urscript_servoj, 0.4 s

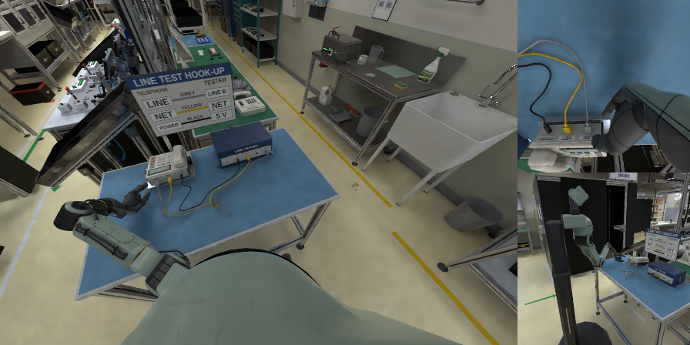R joints -53 35 76 -40 -92 -102, 625 393 72, 88 -44 -18, -6 28 -96, 26, tips 19 25 149, 20 87 150, 8 52 90, -13 48 79. Torso joints 620. Base. Head -12 50. Camera 105 -14 716, 63 -13 -77, -20 -98 0
servoj([-0.9237, 0.6193, 1.3300, -0.6986, -1.6057, -1.7744])
rq_move(198)
set_thumb([0.019, 0.025, 0.149])
set_index([0.020, 0.087, 0.150])
set_middle([0.008, 0.052, 0.090])
set_ring([-0.013, 0.048, 0.079])
set_torso([0.620])
set_base([0.000, 0.000, 0.0000])
set_head([-0.2012, 0.8780])

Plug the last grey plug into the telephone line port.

servoj([-0.8214, 0.5493, 1.6672, -0.3427, -1.6294, -1.6871])
rq_move(197)
set_index([0.020, 0.088, 0.150])
set_base([0.000, 0.000, -0.0005])
